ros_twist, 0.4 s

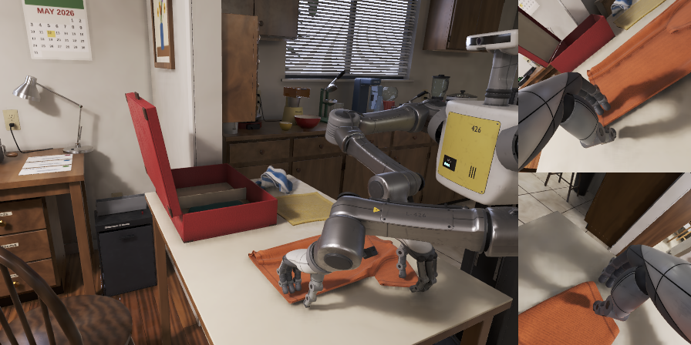R 419 271 26, 1 -3 -100, -35 94 -3, 34, tips 14 25 134, 25 76 136, 6 76 135, -11 76 132. L 707 297 24, 3 -8 -100, -34 94 -9, 34, tips 14 -26 134, 25 -76 135, 7 -76 135, -11 -76 132. Base. Camera 908 941 522, -14 -94 -30, -99 14 3

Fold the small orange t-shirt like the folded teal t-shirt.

right_twist: {linear: {x: -0.001, y: 0.000, z: -0.021}, angular: {x: 0.00, y: 0.00, z: 0.00}}
right_gripper: {position: 0.034}
right_thumb: {thumb_x: 0.000, thumb_y: 0.000, thumb_z: 0.000}
right_index: {index_x: 0.000, index_y: 0.000, index_z: 0.000}
right_middle: {middle_x: 0.000, middle_y: 0.000, middle_z: 0.000}
right_ring: {ring_x: 0.000, ring_y: 0.000, ring_z: 0.000}
left_twist: {linear: {x: -0.001, y: -0.001, z: -0.017}, angular: {x: 0.00, y: 0.00, z: 0.00}}
left_gripper: {position: 0.034}
left_thumb: {thumb_x: 0.000, thumb_y: 0.000, thumb_z: 0.000}
left_index: {index_x: 0.000, index_y: 0.000, index_z: 0.000}
left_middle: {middle_x: 0.000, middle_y: 0.000, middle_z: 0.000}
left_ring: {ring_x: 0.000, ring_y: 0.000, ring_z: 0.000}
cmd_vel: {linear: {x: 0.000, y: 0.000}, angular: {z: 0.000}}
